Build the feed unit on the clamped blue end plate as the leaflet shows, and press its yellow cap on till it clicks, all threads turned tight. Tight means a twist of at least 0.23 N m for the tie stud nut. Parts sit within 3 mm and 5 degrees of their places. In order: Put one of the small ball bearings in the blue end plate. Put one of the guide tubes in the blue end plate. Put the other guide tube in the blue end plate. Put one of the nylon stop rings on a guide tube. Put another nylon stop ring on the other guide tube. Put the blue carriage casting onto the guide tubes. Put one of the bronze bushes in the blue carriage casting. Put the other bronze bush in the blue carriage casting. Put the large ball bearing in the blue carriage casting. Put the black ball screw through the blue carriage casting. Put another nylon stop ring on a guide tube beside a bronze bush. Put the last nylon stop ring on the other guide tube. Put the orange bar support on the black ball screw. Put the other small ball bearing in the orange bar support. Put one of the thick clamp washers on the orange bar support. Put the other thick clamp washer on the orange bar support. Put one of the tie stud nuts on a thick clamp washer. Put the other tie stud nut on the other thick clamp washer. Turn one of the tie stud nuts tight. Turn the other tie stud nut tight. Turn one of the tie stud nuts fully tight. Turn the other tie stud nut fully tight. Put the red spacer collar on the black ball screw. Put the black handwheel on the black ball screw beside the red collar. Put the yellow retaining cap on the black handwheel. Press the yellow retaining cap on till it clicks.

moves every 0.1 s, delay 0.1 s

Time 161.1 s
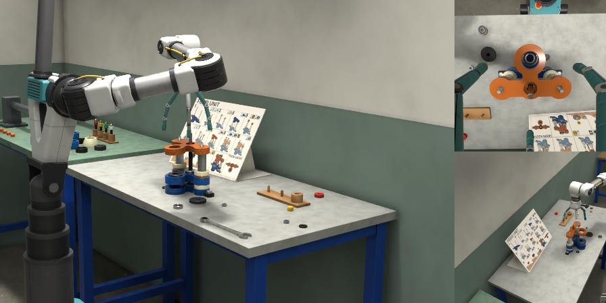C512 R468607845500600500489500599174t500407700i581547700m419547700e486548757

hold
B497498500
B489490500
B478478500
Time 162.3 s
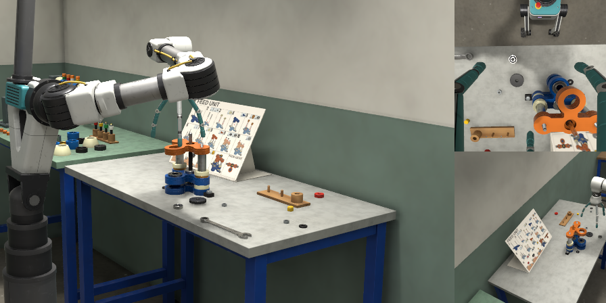C512 R462607808500600501489499599175t500403700i583548699m417548700e481548722

hold
hold
hold
hold
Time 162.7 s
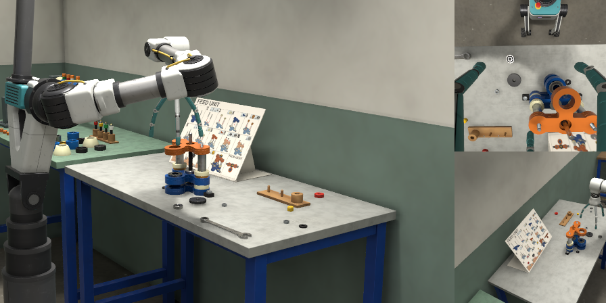C512 R461607811500600500489500599175t500403700i583548699m417548700e480547723

hold
hold
hold
hold
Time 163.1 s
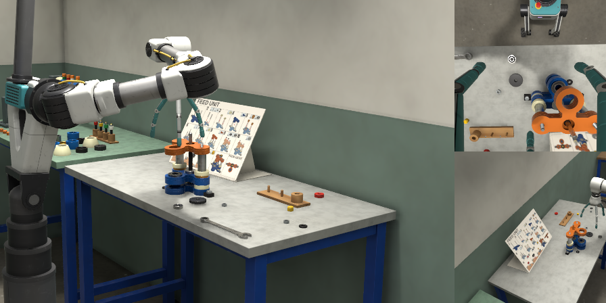C512 R462607810500600500489500599175t500403700i583548699m417548700e480548721

R498502499500501500500t500503500i497498500m502498500
R499507497500502500500t500509500i492495501m507496500
R499513494500504500500t500511500i489494501m510494500
R499517492500506500500t500511500i490494500m509495500
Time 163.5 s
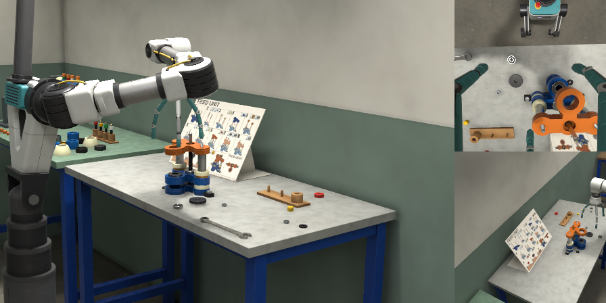C512 R462609809500600500491500600166t500410700i577544700m422545700e480548721

R499522490500508500500t500511500i491495500m509495500
R499526489500509500500t500511499i491495499m509495499
R499529488500509500500t500511500i491495500m509495500
R499530487500509500500t500511500i490494500m509495500
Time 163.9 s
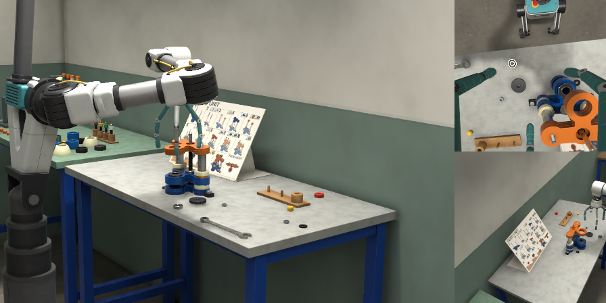C512 R462617806500600500499500600136t500426699i564537700m435538700e481552717

R500530486500509500500t500512500i490494500m510494500
R500531486500510499500t500511500i490494500m510494500
R499531486500510499500t500512500i490494500m510494500e499514482
R499531487500510500500t500512500i490494500m510494500
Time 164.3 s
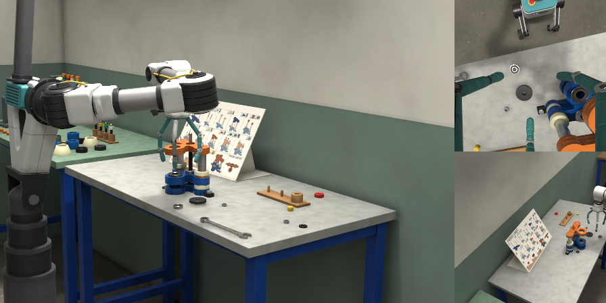C512 R462627801500600500510500599107t500441700i551530700m447530700e481558712

R499530487500510500500t500512500i490494500m510494500
R499531487500510500500t500512496i490494498m510494500
R500531487500510500500t500512486i489494488m510494493
R499530487500509500500t500512476i490494479m511494483
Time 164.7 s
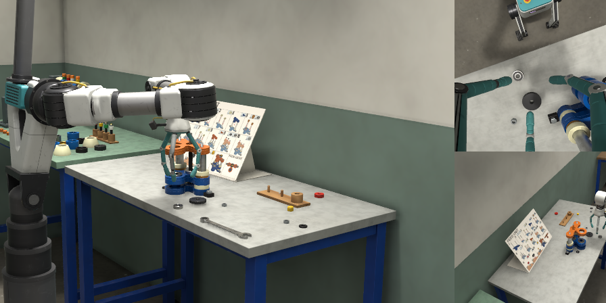C512 R463638797500600500522500598075t500458697i538522698m460523699e481562708

R500530487500509500500t500512474i490494472m510494473
R499529487500509500500t500504487i497499487m508495476
R499527489500508500500t500503493i498499490m502499487
R499524491500507500500t500499499i500500499m499501501
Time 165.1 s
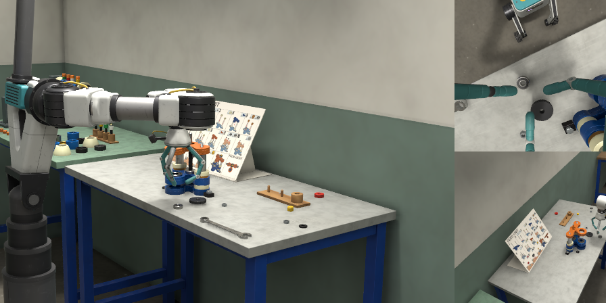C512 R463648792500600500532500595047t500470670i527515672m474514670e480568703

R499520493500506499500t500505497i494497496m504498502
R499516495t500501499i499500498m502499498e498505492
R499511496500503500500t500505497i495497496m506496493
R499507497500502500500t500499500i502501499m499501497
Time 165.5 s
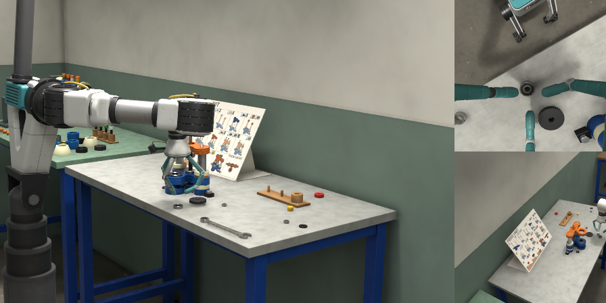C512 R463656790500600500538500592041t500473667i523514668m477513669e480572701

hold
Rt500497501i503501501
hold
hold
hold
